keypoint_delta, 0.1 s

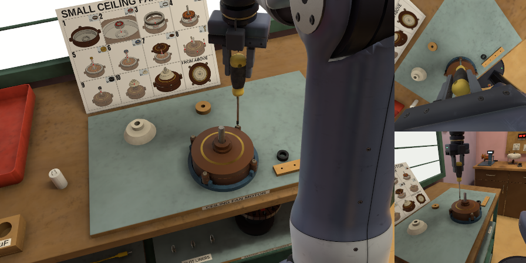R 52 432 569, 0 100 1, 96 0 -27, 33. Base. Camera 674, -6 73 68, 100 8 0

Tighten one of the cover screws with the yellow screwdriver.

R500504501507499488492499510
